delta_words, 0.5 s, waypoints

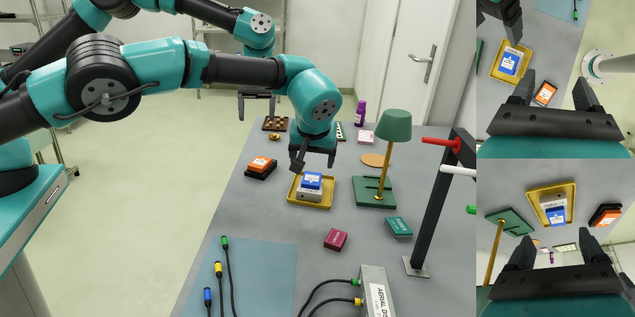R 169 372 692, 13 90 41, -95 0 30, 75. L 42 306 798, -4 82 -58, -100 0 7, 66. Camera 513, -1 48 88, 100 2 0

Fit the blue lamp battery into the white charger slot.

done
